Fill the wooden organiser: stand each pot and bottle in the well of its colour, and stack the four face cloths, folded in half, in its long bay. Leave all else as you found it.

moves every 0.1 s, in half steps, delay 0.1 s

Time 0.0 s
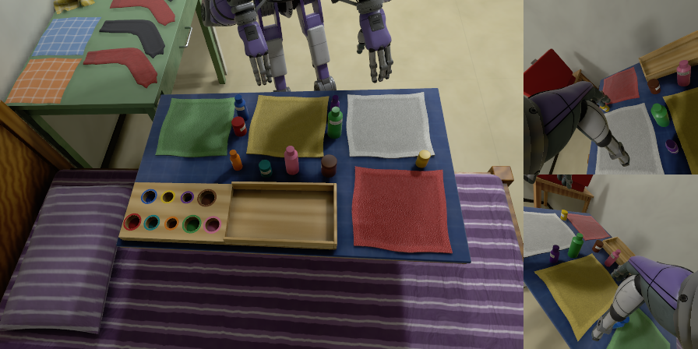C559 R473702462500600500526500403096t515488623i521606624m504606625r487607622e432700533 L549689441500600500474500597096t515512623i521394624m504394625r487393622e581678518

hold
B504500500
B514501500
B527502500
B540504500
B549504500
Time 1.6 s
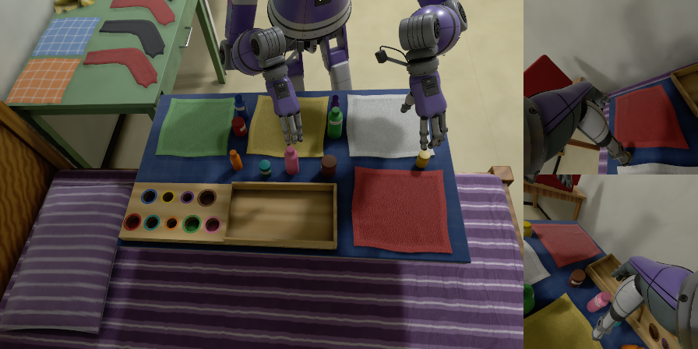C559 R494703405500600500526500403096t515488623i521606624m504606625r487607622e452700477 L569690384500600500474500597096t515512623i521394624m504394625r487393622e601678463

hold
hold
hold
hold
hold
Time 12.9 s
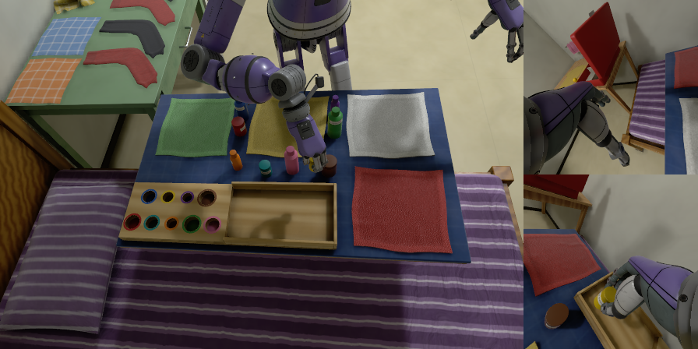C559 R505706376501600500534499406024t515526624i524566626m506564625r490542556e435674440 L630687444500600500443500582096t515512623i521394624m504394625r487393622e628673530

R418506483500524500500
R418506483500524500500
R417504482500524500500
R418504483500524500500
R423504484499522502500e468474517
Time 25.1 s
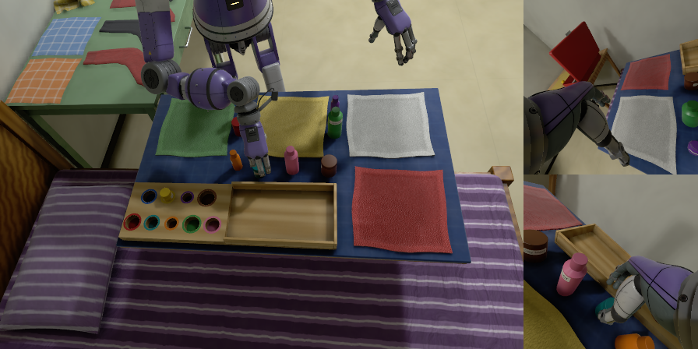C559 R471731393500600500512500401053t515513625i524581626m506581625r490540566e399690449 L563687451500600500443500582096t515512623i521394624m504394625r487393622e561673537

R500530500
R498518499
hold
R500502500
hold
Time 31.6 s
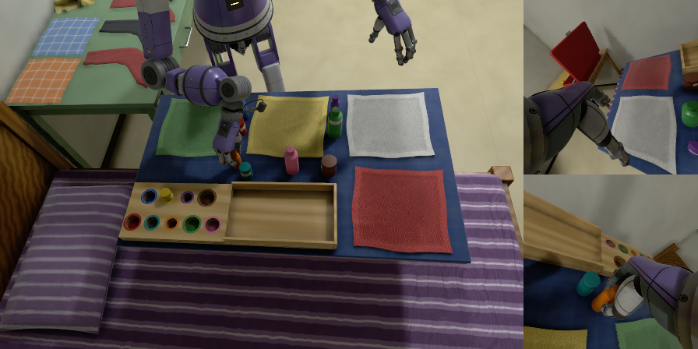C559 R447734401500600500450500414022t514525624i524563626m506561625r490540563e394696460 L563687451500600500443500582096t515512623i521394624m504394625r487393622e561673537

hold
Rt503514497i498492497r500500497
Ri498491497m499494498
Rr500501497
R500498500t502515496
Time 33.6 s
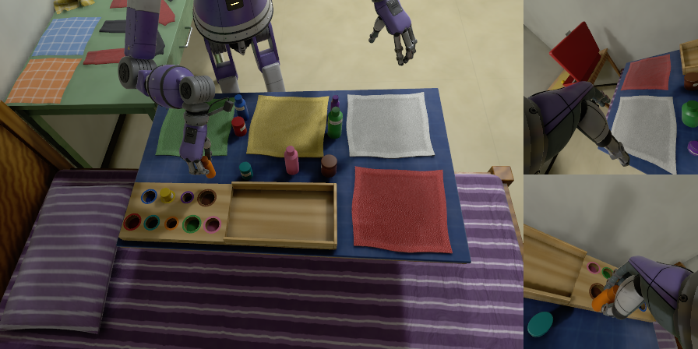C559 R429715382500600500465500406021t514525624i525562625m506560625r490543555e380686451 L563687451500600500443500582096t515512623i521394624m504394625r487393622e561673537

R444502440498486499500
R444502440498486499500
R443504439498484499500
R444502440497484500500
R446502441497486500500
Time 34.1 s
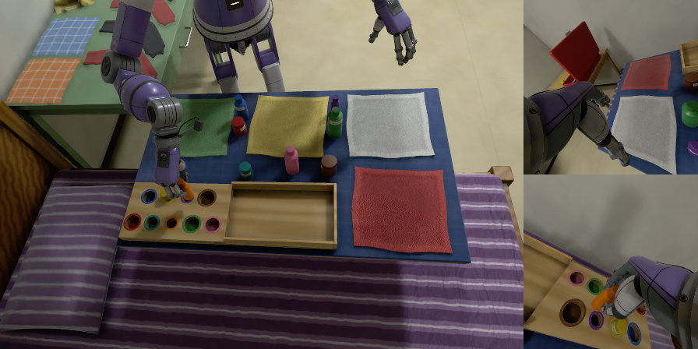C559 R412716364501600499481500402021t514525624i525562625m506560625r490543555e370677448 L563687451500600500443500582096t515512623i521394624m504394625r487393622e561673537

R451504445498488499500
R455508453498488499500
R469518468498492499500
R483530483500496500500
R495532494
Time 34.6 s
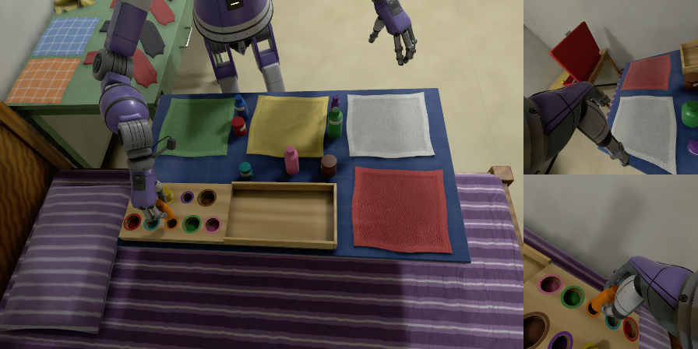C559 R401718352502600499490499400021t514525624i525562625m506560625r490543555e369673445 L562687451500600500443500582096t515512623i521394624m504394625r487393622e561673537

R500530497
R500522500
R500514500
hold
hold
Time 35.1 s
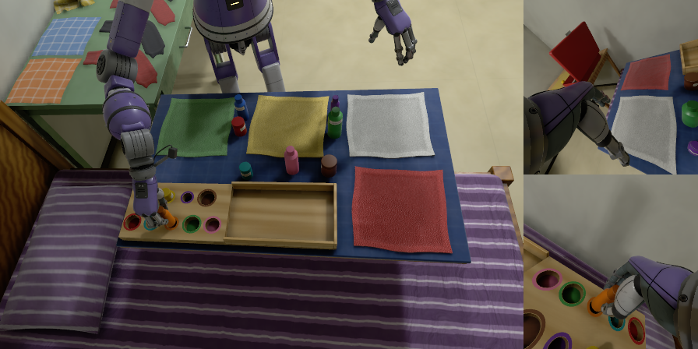C559 R401725351502600499491499400021t514525624i525562625m506560625r490543555e371675445 L563687451500600500443500582096t515512623i521394624m504394625r487393622e561673537

hold
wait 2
R499504502
R498508503
R498508503
hold
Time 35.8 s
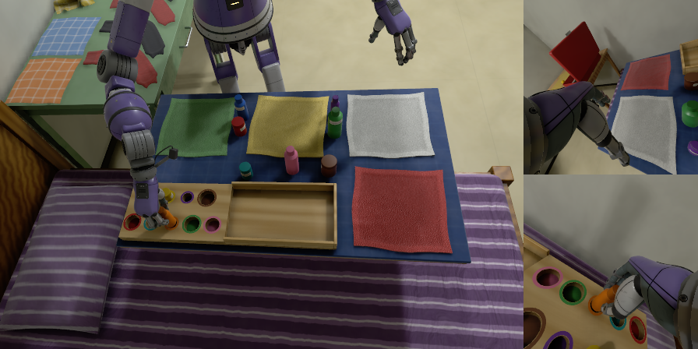C559 R400726352502600499491499400021t514525624i525562625m506560625r490543555e371675445 L563687451500600500443500582096t515512623i521394624m504394625r487393622e561673537

R500502500
hold
Ri497488496m501495498
hold
hold
R500500500
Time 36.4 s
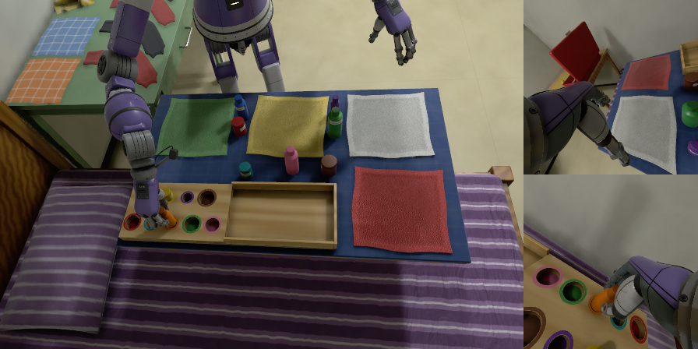C559 R400727352502600499491499400021t515525624i524562625m507561625r490543555e371676446 L563687451500600500443500582096t515512623i521394624m504394625r487393622e561673537

R498502499
R498506499
R501506498
R502508501
R500508500
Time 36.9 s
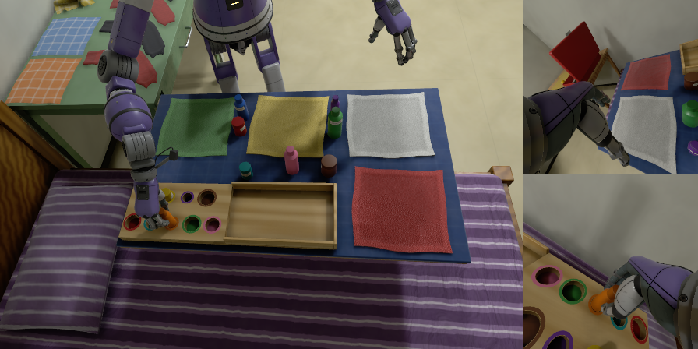C559 R400728351502600499491499400021t515525624i524562625m507561625r490543555e372676446 L563687451500600500443500582096t515512623i521394624m504394625r487393622e561673537

hold
hold
hold
R500506500
R500512500
R502514501
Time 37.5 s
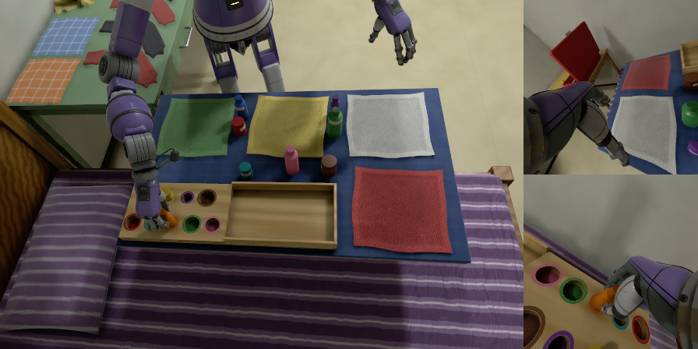C559 R400729351502600499491499400021t515525624i524562625m507561625r490543555e372676446 L563687451500600500443500582096t515512623i521394624m504394625r487393622e561673537

R502512501
R500510500
R500506500
R500504500
hold
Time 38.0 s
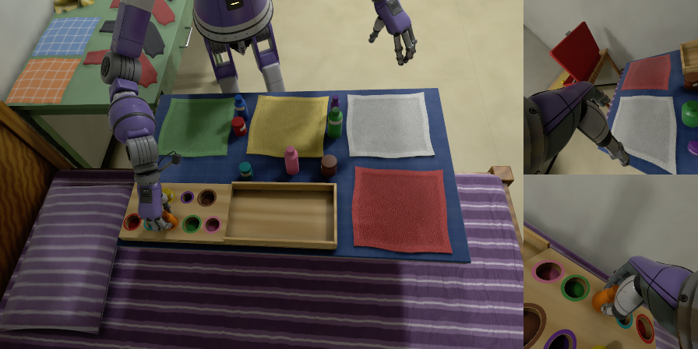C559 R400732351502600499491499400021t515525624i524562625m507561625r490543555e373677446 L563687451500600500443500582096t515512623i521394624m504394625r487393622e561673537

hold
Rt502513497i498491498m500496499
Rt501505499i499497499m500499499
Rt500499500i500501500m500501500
Rt500499500m500501500
Rt500498500i500501500m500502500
Rt500498500i500502500m500503500
Rt500495500i500507500m500508500r500499502
Rt500490500i500513499m500513500r500499505
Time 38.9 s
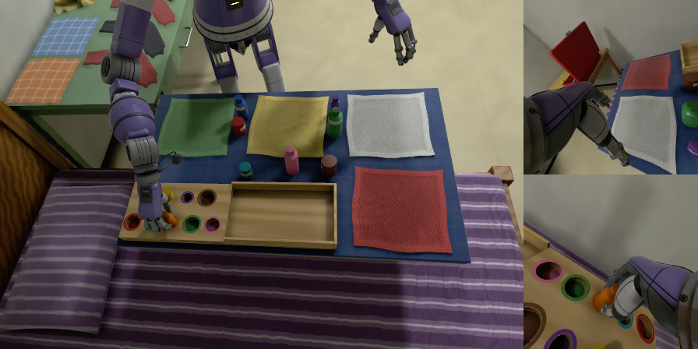C559 R400733351502600499491499400028t514522624i524566626m507564625r490543555e373677446 L563687451500600500443500582096t515512623i521394624m504394625r487393622e561673537

Rt500493500m500512500r500497506
Rt501497500i499506500r500498506
Rr500499505
Rr500500504
hold
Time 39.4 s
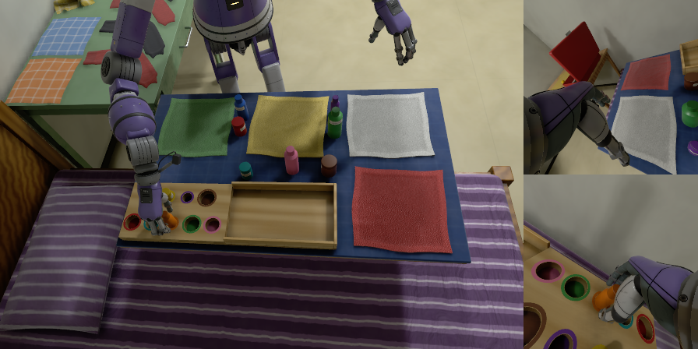C559 R400733351502600499491499400048t515515624i524578626m507578625r490540564e373677446 L563687451500600500443500582096t515512623i521394624m504394625r487393622e561673537

hold
R500492500
R500482500
R500468500
R500454500500498500500
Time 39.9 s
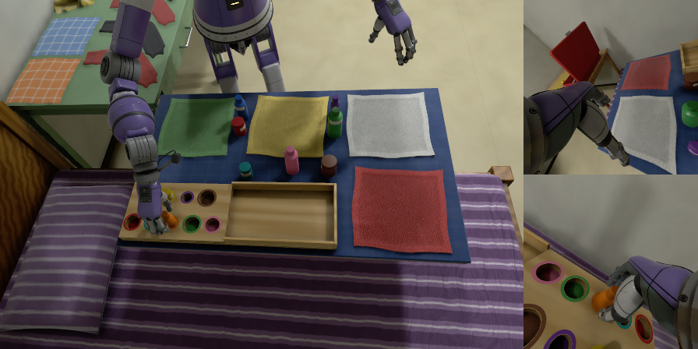C559 R400731351502600499491499400048t515515624i523578626m507578625r490540566e373677446 L563687451500600500443500582096t515512623i521394624m504394625r487393622e561673537

R502440501e477478494
R506434505500496500500
R521450515500488500500
R536470526500480500500t500498500i500503500m499503500
R544494534502476501500t500496500i500505500m499505500
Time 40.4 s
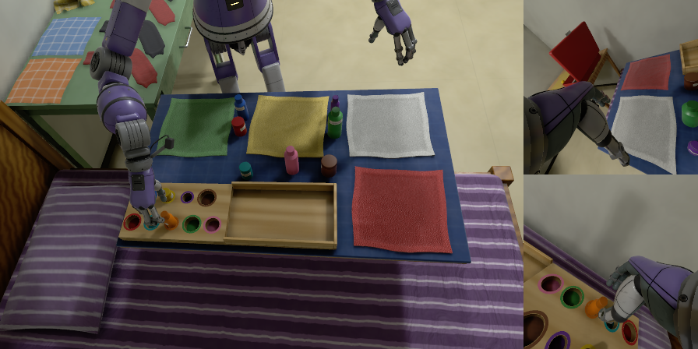C559 R403716353502600498496498400048t515515624i523578626m507578625r490540566e368672445 L562687451500600500443500582096t515512623i521394624m504394625r487393622e561673537

R554504539502470501500t500496500
R557508541500468500500
R557508541500468500500
R555508540502470501500
R557508541502470501500
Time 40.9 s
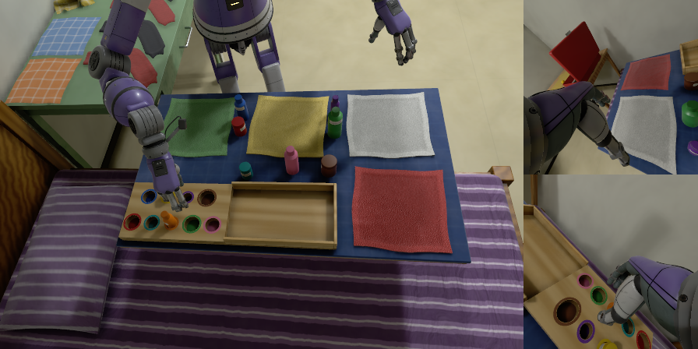C559 R417716363501600499523498403056t515511624i523582626m506583625r490540566e366674448 L563687451500600500443500582096t515512623i521394624m504394625r487393622e561673537

R558508542500468500500
R557508541501468498500
R555508540501470498500
R557506541500470500500
R557508541502470501500
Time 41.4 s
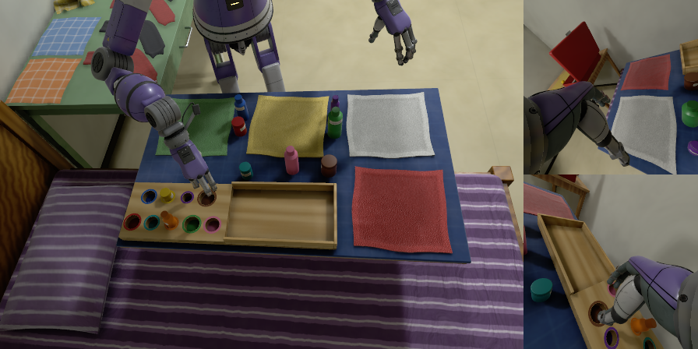C559 R434718376501600499553499415056t515511624i523583626m506583625r490540566e368676449 L562687451500600500443500582096t515512623i521394624m504394625r487393622e561673537

R555510540502470501500
R552518540500472500500
R548522539500474500500
R542526538500478500500
R537526531500482500500
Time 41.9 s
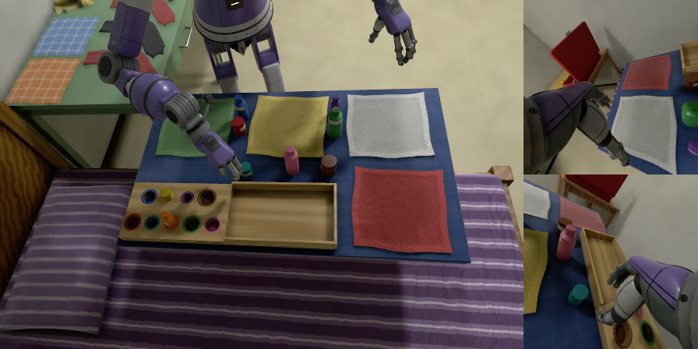C559 R447722386500600500572500430056t515511624i523583626m506583625r490540566e371678448 L563687451500600500443500582096t515512623i521394624m504394625r487393622e561673537

R528522525501488498500
R522516518501492498500
R515512513500492500500
R509508509
hold
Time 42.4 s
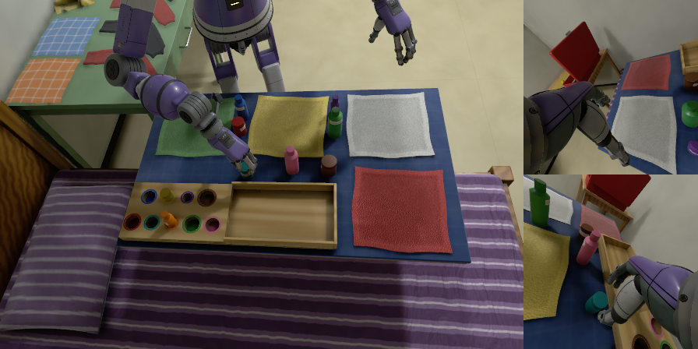C559 R455728392500600500580500440056t515511624i523583626m506583625r490540566e374681449 L563687451500600500443500582096t515512623i521394624m504394625r487393622e561673537

hold
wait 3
R500502500
R501508498
R501514498
R501520498
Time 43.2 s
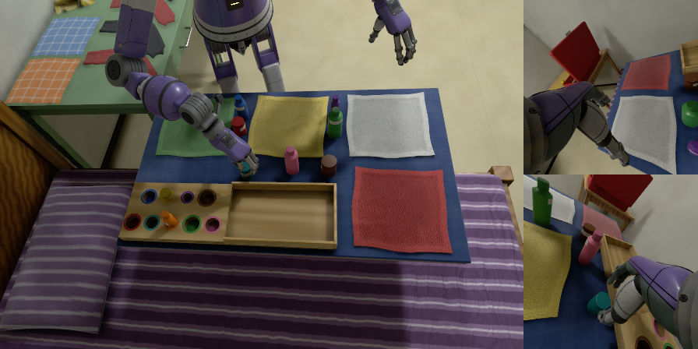C559 R455729392500600500580500440056t515511624i523583626m506583625r490540566e375681449 L563687451500600500443500582096t515512623i521394624m504394625r487393622e561673537

R501524498
R500528500
R500524500
R500518500t500504500i500498500m500498500
R500512500t500503500i500499500m500499500
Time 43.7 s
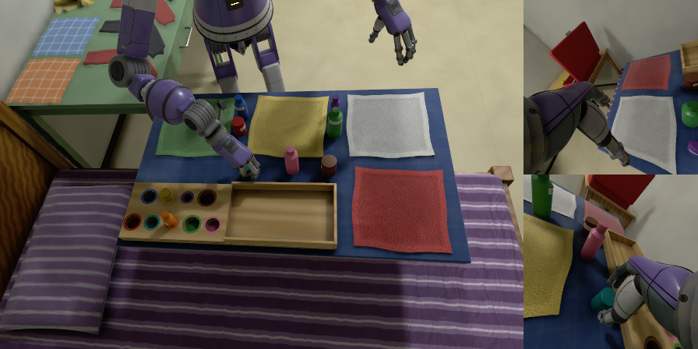C559 R456736392500600500580500440056t515511624i523582626m506583625r490540566e376683450 L563687451500600500443500582096t515512623i521394624m504394625r487393622e561673537

R500508500t500509500i500497500m500497500r500500499
Rt500502500i500497500m500497500r500500501
Rt500505500i500497500r500500499
Rt500499500i500498500r500500501
Rt500502500
Ri500497500m501498500
Rt500504500i500495500m501496500
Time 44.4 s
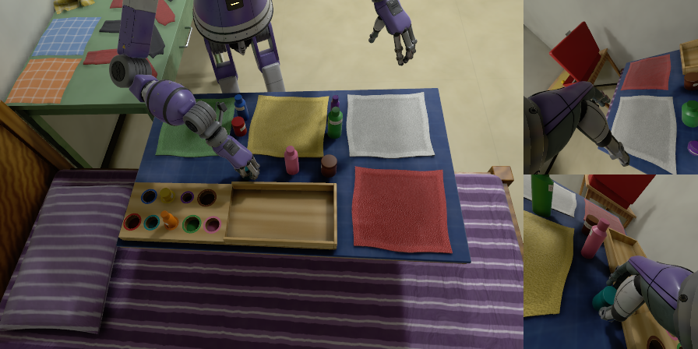C559 R456737392500600500580500440045t515518624i523578626m506579625r490540566e376684451 L563687451500600500443500582096t515512623i521394624m504394625r487393622e561673537

Rt500504500i500495500m500496500
Rt500504500i500494500m500496501
Rt500504500i500494500m500496501
Rt500504500i500494500m500495500
Rt500499500i500499500m500494500
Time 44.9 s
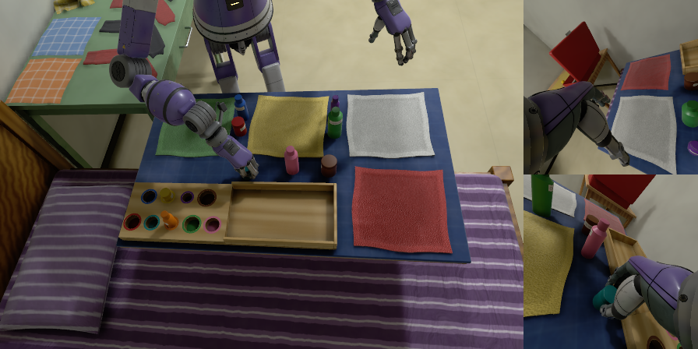C559 R456737392500600500580500440034t515523625i524570626m507572626r490540566e377684451 L563687451500600500443500582096t515512623i521394624m504394625r487393622e561673537

Rm500494500
Rm500494500
Rt500506499i500496499m500499499
Rt500512498i500493499m500498498r500500497
Rt500513497m500498498
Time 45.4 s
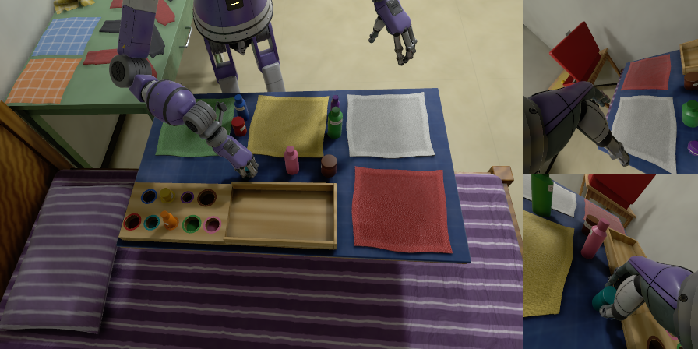C559 R456737392500600500580500440031t515522625i524569626m506567626r490540566e376684451 L563687451500600500443500582096t515512623i521394624m504394625r487393622e561673537

Rt501513497i499493498m500495498r500500497
Rr500500497
Rm499494498r500500497
Rr500500497
Rr500501497
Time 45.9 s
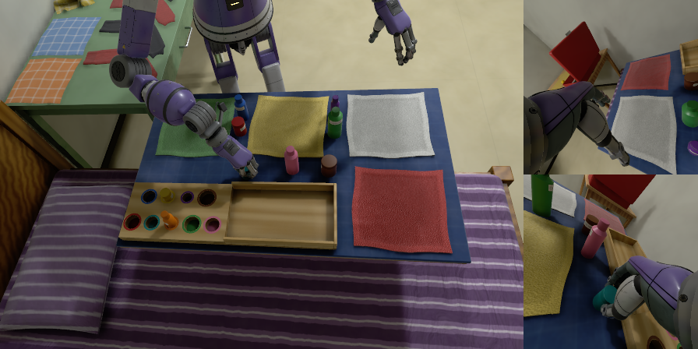C559 R455737392500600500580500440029t515524624i524568625m506567625r490540561e377684451 L563687451500600500443500582096t515512623i521394624m504394625r487393622e561673537

hold
Rt502512498r500501497
hold
R500494500
R500484500r500501499
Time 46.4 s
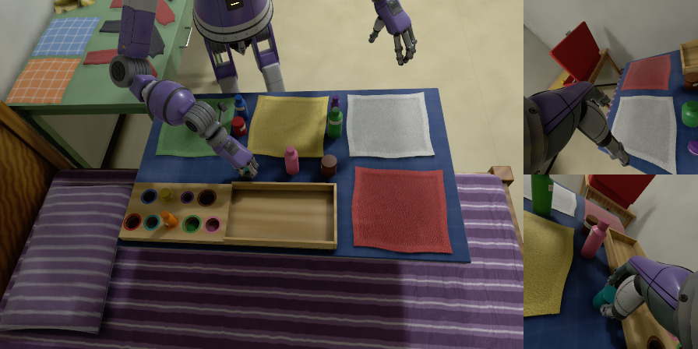C559 R456737392500600500580500440030t515523624i524568625m506567625r490541557e377684451 L563687451500600500443500582096t515512623i521394624m504394625r487393622e561673537

R500470500
R500458500
R498442499e487478483
R498432499
R490436497500504500500t501514497i499492498r500501500
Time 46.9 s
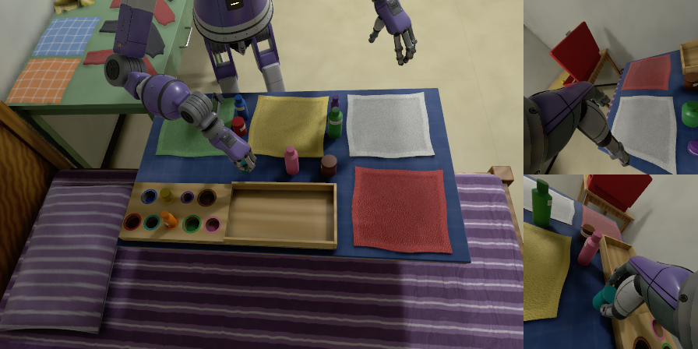C559 R455725392500600499580499440029t515523624i524568625m506567625r490542556e374681449 L563687451500600500443500582096t515512623i521394624m504394625r487393622e561673537

R476450492500510500500t501513497m500496499
R461470486500516500500
R444488482503524500500
R437498482503526500500
R434500479500528500500
